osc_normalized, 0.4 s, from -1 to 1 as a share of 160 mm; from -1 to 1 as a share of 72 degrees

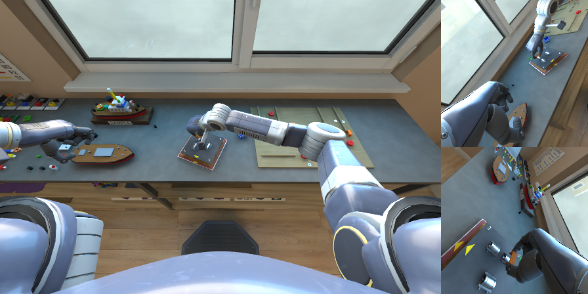R 525 99 63, 22 -7 -97, 39 92 2, 13, tips 15 28 124, 15 67 125, 7 45 62, -10 43 56, -22 42 51. L 344 420 232, 0 -1 -100, -88 48 0, 21, tips 17 -22 107, 17 -72 108, 6 -43 74, -10 -40 66, -21 -39 60. Base. Head 0 57. Camera 103 2 631, 54 0 -84, 0 -100 0

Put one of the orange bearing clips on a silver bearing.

[-0.002, 0.000, -0.052, 0.000, 0.000, 0.000, 1.00, 0.000, 0.000, 0.000, 0.000, 0.000, 0.000, 0.000, 0.000, 0.000, 0.000, 0.000, 0.000, 0.000, 0.000, 0.000, 0.000, 0.000, 0.000, 0.000, 0.000, 0.000, 0.57, 0.000, 0.000, 0.000, 0.000, 0.000, 0.000, 0.000, 0.000, 0.000, 0.000, 0.000, 0.000, 0.000, 0.000, 0.000, 0.000, 0.000, 0.000, 0.000, 0.000]
